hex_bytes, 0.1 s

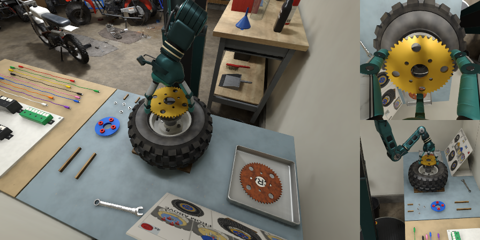R -31 382 404, 0 100 0, 84 0 55, 142, tips 0 -81 153, 68 39 153, -69 40 153. Base. Camera 615, 1 77 64, 100 -1 0

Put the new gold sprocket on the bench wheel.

8047FE82B800800800236800800800800800800800800800800800800
